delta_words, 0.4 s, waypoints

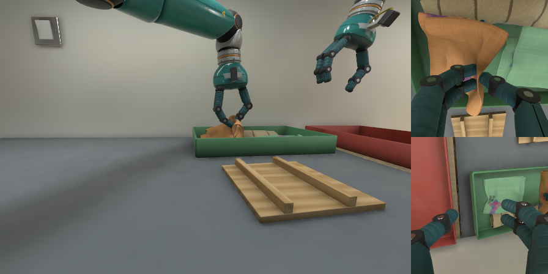R 336 -65 448, -27 96 -2, -96 -27 -10, 59, tips 0 -39 146, 12 38 147, -12 38 147. L 75 40 459, 9 100 1, 99 -9 10, 0, tips 0 8 142, 12 -9 145, -12 -9 145. Base. Head 0 10. Camera 113, 0 18 98, 100 0 0

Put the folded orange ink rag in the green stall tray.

R open 1t500500500i500500500m500500500 L right 7 down 9 tipright 1 open 1t500486493i500512495m500512495 B500500500 E500500
